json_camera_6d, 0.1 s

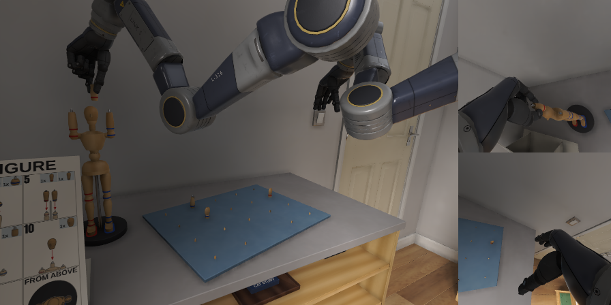R 321 -149 822, -4 97 22, -19 -22 96, 96, tips 15 -12 123, 21 106 124, 4 106 125, -13 107 122, -28 104 102. L -344 -165 631, -11 99 12, 84 16 -52, 4, tips 16 -33 124, 15 -60 126, 7 -44 70, -10 -41 61, -22 -40 55. Base. Camera 394, 4 -97 -22
{"right": {"position": [0.321, -0.149, 0.822], "rotation": [-0.980, 0.007, -0.197, -0.193, -0.225, 0.955], "gripper": 0.096, "thumb": [0.015, -0.012, 0.123], "index": [0.021, 0.106, 0.124], "middle": [0.004, 0.106, 0.125], "ring": [-0.013, 0.107, 0.122], "little": [-0.028, 0.104, 0.102]}, "left": {"position": [-0.344, -0.165, 0.631], "rotation": [0.531, -0.045, 0.846, 0.840, 0.163, -0.518], "gripper": 0.004, "thumb": [0.016, -0.033, 0.124], "index": [0.015, -0.060, 0.126], "middle": [0.007, -0.044, 0.070], "ring": [-0.010, -0.041, 0.061], "little": [-0.022, -0.040, 0.055]}, "base": [0.000, 0.000, 0.000]}

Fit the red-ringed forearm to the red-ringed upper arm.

{"right": {"position": [0.322, -0.149, 0.823], "rotation": [-0.980, 0.006, -0.197, -0.193, -0.225, 0.955], "gripper": 0.096, "thumb": [0.015, -0.012, 0.123], "index": [0.021, 0.106, 0.124], "middle": [0.004, 0.106, 0.125], "ring": [-0.013, 0.107, 0.122], "little": [-0.028, 0.104, 0.102]}, "left": {"position": [-0.368, -0.165, 0.613], "rotation": [0.525, -0.046, 0.850, 0.843, 0.167, -0.511], "gripper": 0.000, "thumb": [0.015, -0.036, 0.124], "index": [0.016, -0.055, 0.125], "middle": [0.007, -0.044, 0.070], "ring": [-0.010, -0.041, 0.062], "little": [-0.021, -0.040, 0.055]}, "base": [0.000, 0.000, 0.000]}
